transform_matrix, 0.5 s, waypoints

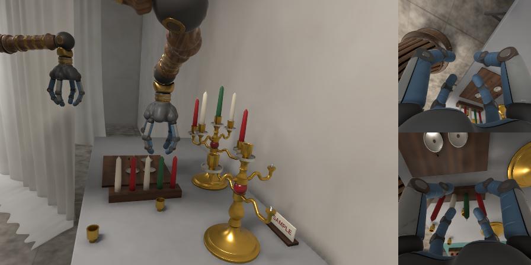R 633 -200 171, -1 0 -100, 27 -96 0, 68, tips 0 -44 179, 43 0 179, 0 44 179, -44 0 179. L 471 360 258, 0 0 -100, 66 75 0, 59, tips 0 40 179, 39 0 179, 0 -39 179, -39 0 179. Camera 93 -936 468, 69 68 -24, 71 -69 11
right matrix: 0.963 0.269 -0.008 0.633 0.269 -0.963 -0.003 -0.200 -0.008 0.001 -1.000 0.171; gripper: 0.068; thumb: 0.000 -0.044 0.179; index: 0.043 0.000 0.179; middle: 0.000 0.044 0.179; ring: -0.044 0.000 0.179
left matrix: -0.752 0.660 0.003 0.471 0.660 0.752 -0.003 0.360 -0.004 -0.001 -1.000 0.258; gripper: 0.059; thumb: 0.000 0.040 0.179; index: 0.039 0.000 0.179; middle: 0.000 -0.039 0.179; ring: -0.039 0.000 0.179

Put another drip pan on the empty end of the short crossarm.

right matrix: 0.941 0.338 0.001 0.679 0.338 -0.941 0.001 -0.082 0.002 0.000 -1.000 0.068; thumb: 0.000 -0.043 0.179; index: 0.043 -0.001 0.179; ring: -0.043 0.001 0.179
left matrix: -0.752 0.660 0.003 0.471 0.660 0.752 -0.005 0.361 -0.005 -0.001 -1.000 0.258; thumb: 0.000 0.041 0.179
